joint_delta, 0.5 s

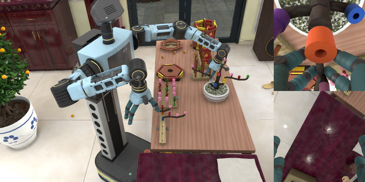R joints 130 56 -107 95 113 -105 -23, 455 -287 465, 0 0 -100, 47 88 0, 112, tips 19 -66 131, 19 66 131, -19 66 131, -19 -66 131. L joints 85 56 -108 56 102 -89 92, 462 478 157, -32 -3 -95, 6 -100 1, 8, tips 18 12 131, 19 -13 131, -19 -8 131, -19 13 130. Torso joints 762. Base. Camera 907 -858 1197, -49 59 -64, 82 57 -9

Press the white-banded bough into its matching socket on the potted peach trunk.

R498495500495500501499500r500500500 L459454503422515500467492t501483492i500527485m500523487r500477489 B500500500
